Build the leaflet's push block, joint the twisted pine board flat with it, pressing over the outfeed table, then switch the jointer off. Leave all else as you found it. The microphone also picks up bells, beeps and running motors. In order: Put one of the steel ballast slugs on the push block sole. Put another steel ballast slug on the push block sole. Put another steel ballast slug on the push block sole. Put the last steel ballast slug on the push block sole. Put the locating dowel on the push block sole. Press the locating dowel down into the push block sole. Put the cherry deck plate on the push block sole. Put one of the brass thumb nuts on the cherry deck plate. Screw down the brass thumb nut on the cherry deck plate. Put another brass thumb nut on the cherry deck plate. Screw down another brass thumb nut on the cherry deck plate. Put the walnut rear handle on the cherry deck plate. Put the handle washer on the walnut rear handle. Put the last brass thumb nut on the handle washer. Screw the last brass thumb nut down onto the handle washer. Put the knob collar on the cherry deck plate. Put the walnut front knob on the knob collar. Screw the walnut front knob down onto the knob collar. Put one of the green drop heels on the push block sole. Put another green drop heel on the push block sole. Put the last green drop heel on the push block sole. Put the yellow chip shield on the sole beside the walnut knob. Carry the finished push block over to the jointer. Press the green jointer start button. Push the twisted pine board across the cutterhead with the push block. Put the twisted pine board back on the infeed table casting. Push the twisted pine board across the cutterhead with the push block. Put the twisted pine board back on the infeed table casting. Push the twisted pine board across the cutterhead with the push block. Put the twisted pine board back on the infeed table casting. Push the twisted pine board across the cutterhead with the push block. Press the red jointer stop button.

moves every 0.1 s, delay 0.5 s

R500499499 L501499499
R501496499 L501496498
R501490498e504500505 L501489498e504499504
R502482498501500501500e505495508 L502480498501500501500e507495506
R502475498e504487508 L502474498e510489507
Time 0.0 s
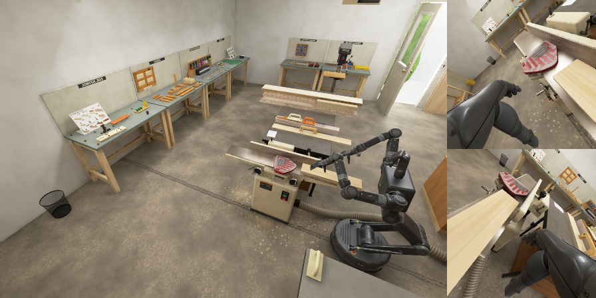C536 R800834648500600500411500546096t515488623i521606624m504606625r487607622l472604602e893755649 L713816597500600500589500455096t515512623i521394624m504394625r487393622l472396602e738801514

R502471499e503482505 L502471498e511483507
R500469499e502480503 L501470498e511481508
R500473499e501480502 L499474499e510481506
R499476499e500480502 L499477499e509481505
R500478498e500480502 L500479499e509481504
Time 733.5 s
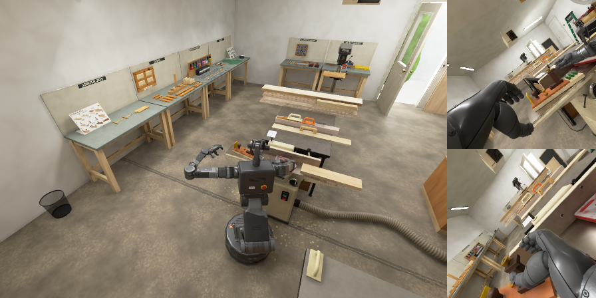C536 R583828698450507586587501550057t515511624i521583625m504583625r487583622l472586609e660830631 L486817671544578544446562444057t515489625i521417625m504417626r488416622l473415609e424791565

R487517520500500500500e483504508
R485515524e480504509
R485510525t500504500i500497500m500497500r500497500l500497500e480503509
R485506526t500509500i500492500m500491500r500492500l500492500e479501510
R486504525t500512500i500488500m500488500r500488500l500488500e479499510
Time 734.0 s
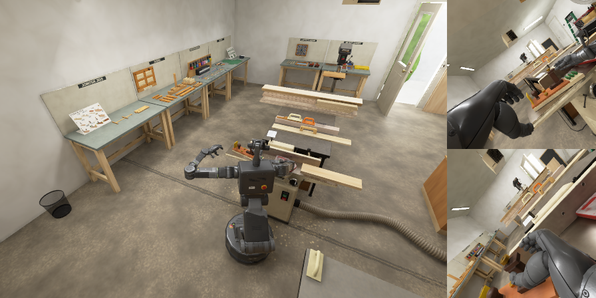C536 R582831700450506586587500550057t515511624i521583625m504583625r487583622l472586609e659831631 L486817671544578544446562444057t515489625i521417625m504417626r488416622l473415609e424791565

R487502522t500511500i500488500m500488500r500488500l500489500
R489501519t500510500i500488500m500488500r500487500l500488500e483504505
R493501514t500509500i500488500m500488500r500487500l500488500e487508501
R495500509t500509500i500498500m500494500r500494500l500489500e490508499
R497498505t500509500i500504500m500494500r500494499l500494500
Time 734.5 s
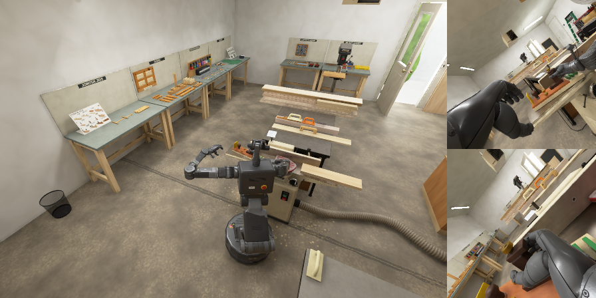C536 R574837713450506587587500550047t515516624i521578625m504577625r487578622l472580609e650832635 L486817671544578544445562444057t515489625i521417625m504417626r488416622l473415609e424791565

Rt500504499i500495499m500498499l500499500
R499497500500500499500t502520492i499483496m500493497r500494500l501498499
Rt505538479i499472490m500489494l501497499
Rt507543470i499473486m500487493
Rt506535475i500479488
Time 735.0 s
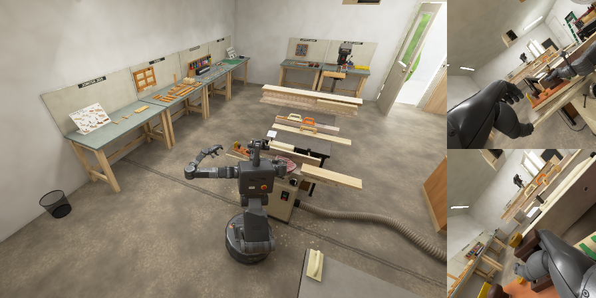C536 R570838721450506587587500550016t515531624i521564626m504561626r487561622l472562609e642835637 L486817671544578544445562444057t515489625i521417625m504417626r488416622l473415609e424791565

Rt507534477i501476487m501493497r500497500
R502495499500500501500m501494498r500497500
R502486499502497502500i499475487m501494498r500496500
R503474499504493503500t506534476i498474486m500493497r500497500
R504458499507489504500m500493497r500497500
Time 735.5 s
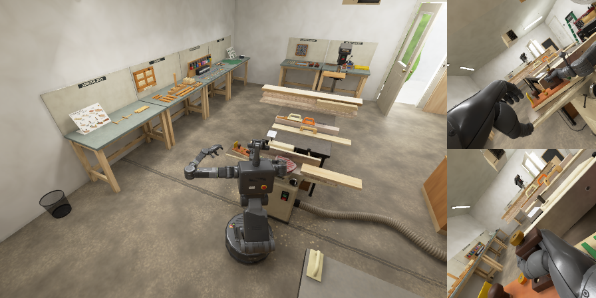C536 R569838721450506586587499550000t516547618i519553623m504549620r487555622l472560609e641835637 L486817671544578544446562444057t515489625i521417625m504417626r488416622l473415609e424791565

R505446498509486505500t507534476i498473485m501492497e525479501
R509444497509486505500i497472485r500497500e529477499
R515450494509487504500t508535475e531479496
R530468487506492503500m502493497l502499500e538485486
R545485480t508536474i497472484e545489476
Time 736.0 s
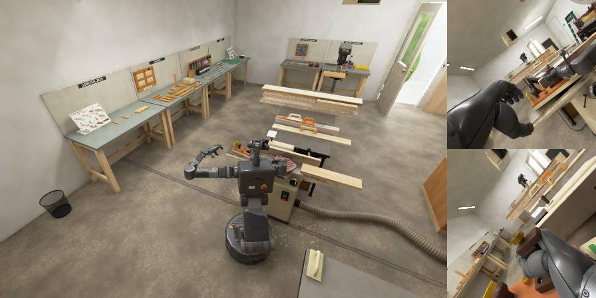C536 R569835722447502585585498553000t516548618i521553624m504547621r487551622l472560609e643834637 L486817671544578544446562444057t515489625i521417625m504417626r488416622l473415609e424791565

R553492476t508537473e548489469
R554494475i497472484m502493496e546487467
R553495475e544485463
R553495475t508538472i497471483e542482460
R554495475l501500500e540479456
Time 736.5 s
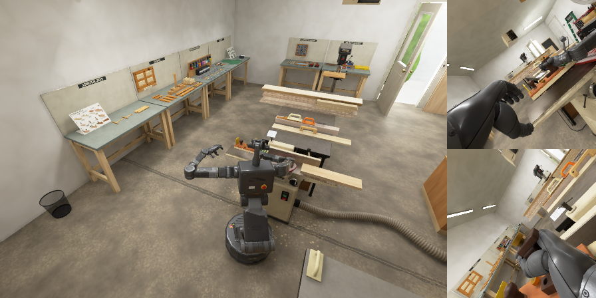C536 R577814718431487571572493569000t515548619i521551624m504544621r487548622l471558609e658825635 L486817671544578544446562444057t515489625i521417625m504417626r488416622l473415609e424791565

R555496475e536476454
R553496476e531475453
R552495476l502499500e527471453
R552496476e522467454
R553495475
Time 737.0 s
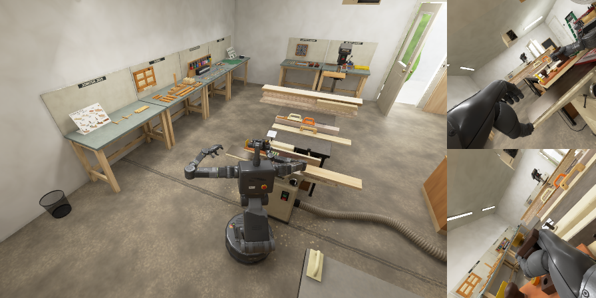C536 R604814705431487571572493569000t515548619i521551625m504543621r487547622l471557609e681819616 L486817671544578544446562444057t515489625i521417625m504417626r488416622l473415609e424790565

R554495475
R553496475
R553496476
R552496476
R551495476
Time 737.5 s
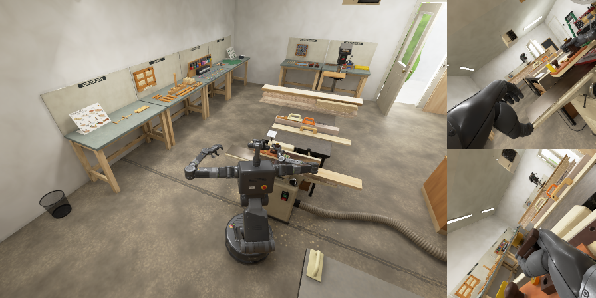C536 R630814693431487571572493569000t515548619i521551625m504543621r487547622l471556609e696805592 L486817671544578544445562444057t515489625i521417625m504417626r488416622l473415609e424791565

R553495475
R553495475
R552495475
R552496475
R550495476
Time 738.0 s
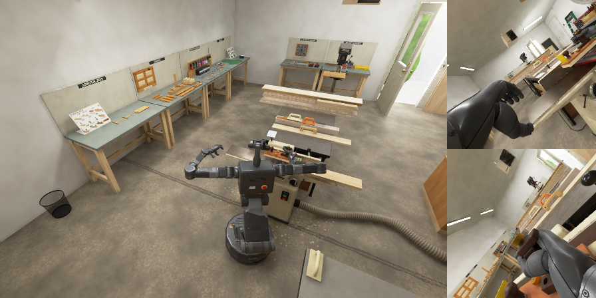C536 R657814681431488571572493569000t515548619i521551625m504543621r487547622l471556609e700787571 L486817671544578544445562444057t515489625i521417625m504417626r488416622l473415609e424791565

R550495477
R551494476
R553495475i497471483
R552495475
R552495476
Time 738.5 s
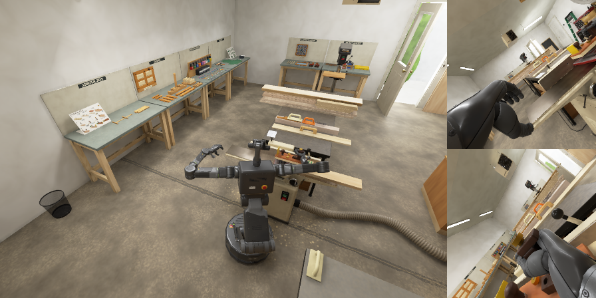C536 R684814668431488571572493569000t515548619i521551625m504543621r487547622l471556609e697775560 L487817671544578544445562444057t515489625i521417625m504417626r488416622l473415609e424791565

R549495477
R546496478
R542499479t508539471
R539501480
R537502481
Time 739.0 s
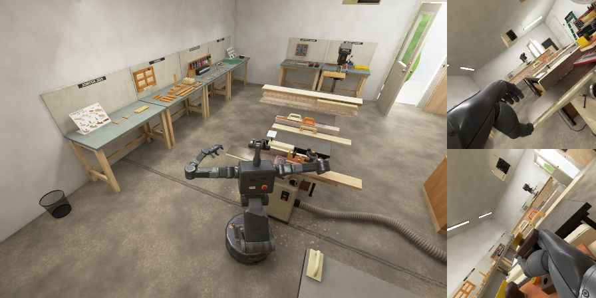C536 R711814655431488571572493569000t515548619i521551625m504543621r487547622l471556609e696771558 L487817671544578544445562444057t515489625i521417625m504417626r488416622l473415609e424791565

R536502482
R534501483
R529500485i497470482
R520499489
R510497494
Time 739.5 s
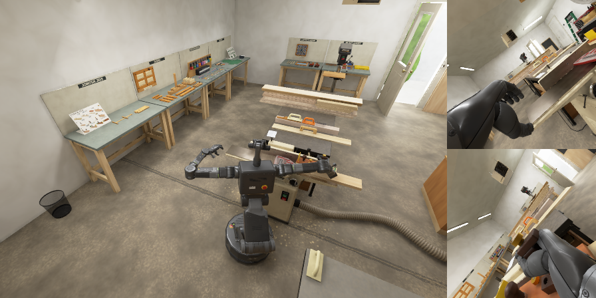C536 R734816644430488571572493569000t515548619i521551625m504543621r487547622l471556609e698776563 L487816671544578544445562444057t515489625i521417625m504417626r488416622l473415609e424791565

Rt509539471
hold
R498494500500500502500
Rl501501500
hold
